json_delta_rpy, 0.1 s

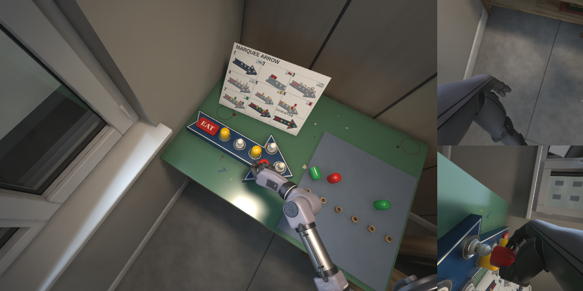R 380 -243 943, 79 -27 -55, 32 95 0, 33, tips 15 21 124, 23 70 125, 5 70 125, -12 43 55, -28 40 51. L -168 257 660, -79 -9 -61, -61 -3 79, 96, tips 15 12 123, 26 -105 124, 5 -106 125, -16 -106 122, -40 -102 103. Base. Camera 214 -15 1733, 35 -10 -93, -27 -96 0

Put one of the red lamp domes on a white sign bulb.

{"right": {"position": {"x": 0.1, "y": -0.1, "z": -1.4}, "rotation": {"roll": -0.3, "pitch": 0.0, "yaw": 0.1}, "grip": 0.20}}
